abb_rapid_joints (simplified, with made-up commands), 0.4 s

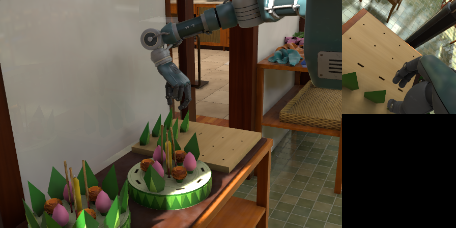R joints 84 29 -104 53 -72 98 24, 587 -220 163, 17 1 -99, -99 3 -17, 29, tips 15 25 125, 23 68 126, 7 69 126, -10 40 66, -21 39 60. Torso joints 821. Base. Camera -67 937 601, 47 -81 -34, -87 -49 -4
MoveAbsJ [83.9,28.9,-103.7,53.2,-72.5,97.9,24.5], v10, fine, tool0;
g_MoveTo 28.7;
Set_thumb [15.0,24.9,124.9];
Set_index [23.4,68.4,125.6];
Set_middle [6.8,68.8,125.6];
Set_ring [-9.7,40.1,66.1];
Set_little [-21.1,39.4,59.6];
Set_torso [821.3];
Set_base [0.0,0.0,0.0];

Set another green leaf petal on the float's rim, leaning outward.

MoveAbsJ [81.4,27.1,-104.4,49.2,-73.9,96.3,20.9], v80, fine, tool0;
Set_thumb [15.1,24.9,124.9];
Set_index [23.4,69.0,125.6];
Set_middle [6.7,69.1,125.6];
Set_little [-20.9,39.6,59.7];
